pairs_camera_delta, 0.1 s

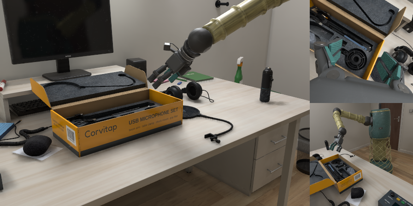R 23 -89 1244, -58 55 60, 57 -26 78, 102. Camera 496, 0 -95 -32

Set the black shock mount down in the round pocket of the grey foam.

position x=+9 y=-14 z=-11 rotation rx=+1.4 ry=-5.7 rz=-0.1 grip=+10
